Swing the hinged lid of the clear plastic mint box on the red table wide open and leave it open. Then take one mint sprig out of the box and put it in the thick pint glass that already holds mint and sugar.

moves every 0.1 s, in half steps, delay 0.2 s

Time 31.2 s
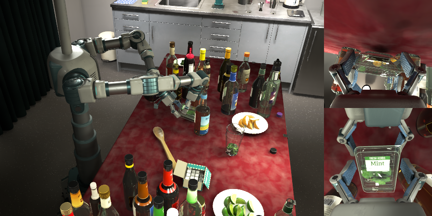C534 R532749615467594507524501597096e482684568 L526757615566571475522514597095e460676689

hold
hold
hold
R493496497
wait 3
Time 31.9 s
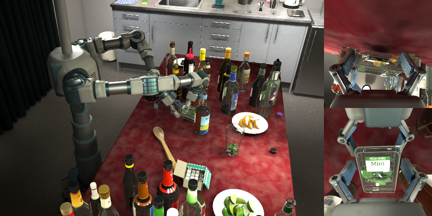C534 R531749614466594507524502597096e482684568 L526757615566571475522514597095e459676689

R496502499506504492500
R496508499511506485500
R495506495513506485500
R495502497511504487500
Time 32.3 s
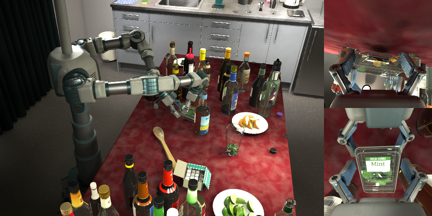C534 R531750614470595510526498597096e483682561 L526757615566571475522514597095e459676689

R496500501
hold
hold
R496496501
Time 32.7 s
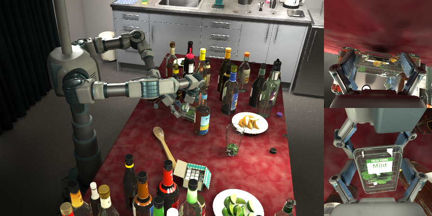C534 R531751614477596517528490596096e483680555 L526757615566571475522513597095e460676689

R496496499502500500460
R496496499502500500460
R496498499500500500460
R496498501498500500490
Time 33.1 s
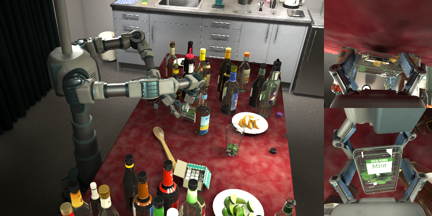C534 R531750614478596518528489595093e483680554 L526757615566571475522514597095e460676689

R496498501498500500490
R496498501498500500490
hold
hold
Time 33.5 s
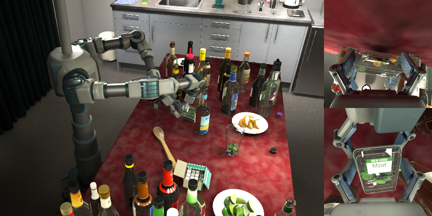C534 R531750614477596517528489595092e483680554 L526757615566571475522514597095e459676689

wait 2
R498498498500500500500 L494500501
R500494498502502498500 L492502500
R503492497 L490504500500502502500
R505488497502502498500 L487506499
R507486496503502497500 L485506499498502502500
R509484496505502495500 L485508499
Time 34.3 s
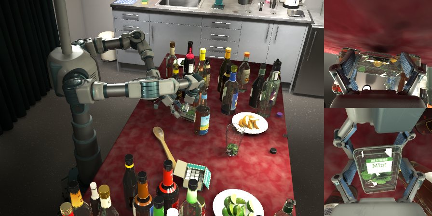C534 R531751614478596518528489595092e483680553 L526757615566571475523513597095e460676689

R511482495509504494500 L484508500
R511480495511504495500 L483508498495502503500
R511478495511504495500
R510482498511502493500 L484506500495502503500
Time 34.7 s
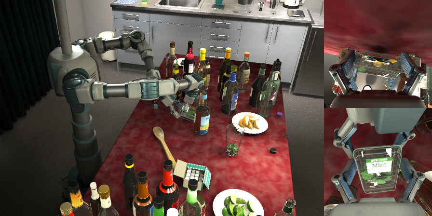C534 R531750613479596521529486595091e482680551 L526758614566571475523513596095e460677689

R512482499513502493500 L484506500493502504500
R512482497513502493500
hold
hold
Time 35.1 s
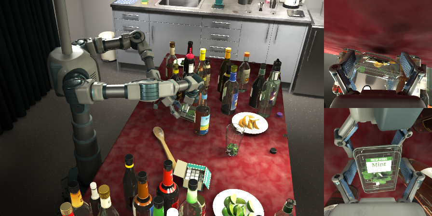C534 R531750613481595525531482593091e482680548 L526758614566571475523513597094e460677689

hold
R506488501505500497500 L488502501494502501500
R502492500503500497500 L492500500498500500500
R500494500502500500500e502498510 L494496501
R498496500500500500500e501496514 L496494501500500500500
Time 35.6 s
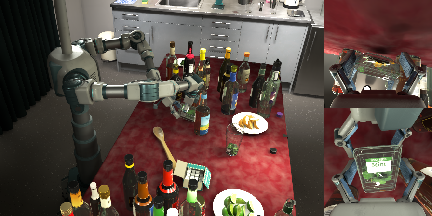C534 R531750613481595525530482593091e482679548 L526758614566571475522513597094e460677689

R496498501e502502510
Re501508506 L496494501500500500510
hold
hold
